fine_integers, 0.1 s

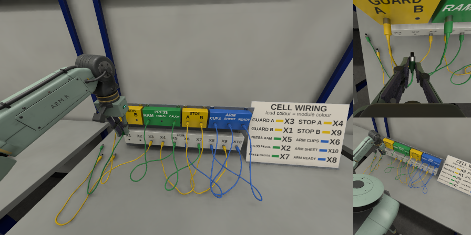R 622 275 212, 21 1 -98, -1 -100 -1, 14. Base. Camera 247 11 481, 88 11 -46, 12 -99 0
62152,27548,21178,-31121,192,-3320,1402,0,0,0

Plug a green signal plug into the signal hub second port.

64050,26289,16520,-31195,-27,-3322,2,2,0,0
